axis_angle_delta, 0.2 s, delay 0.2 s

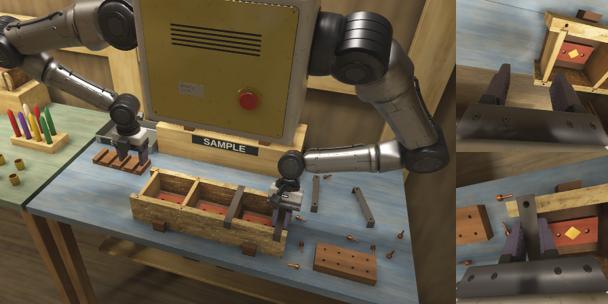R 91 -140 107, -42 0 -91, 0 100 0, 22. L 130 344 190, 0 0 -100, 0 -100 0, 61. Base. Camera -639 -188 888, 77 22 -60, 30 -95 2

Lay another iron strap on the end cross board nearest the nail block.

right position: 0.0 0.0 -0.1; gripper: 3.2
left position: 0.0 0.0 0.0
base: 0.0 0.0 0.0
